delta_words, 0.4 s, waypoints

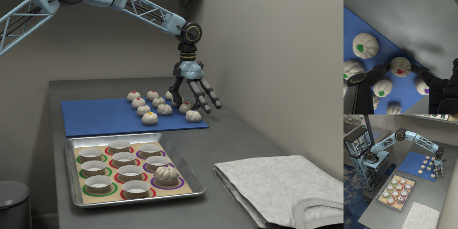R 73 480 1656, 3 100 -1, 77 -3 -63, 49, tips 0 -38 176, 30 124 157, 0 34 178, -30 120 161. Base. Camera 523, 1 30 95, 100 -3 0

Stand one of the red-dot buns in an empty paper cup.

R right 0 close 17t500503500i500495505m500495499r500501499 B500500500
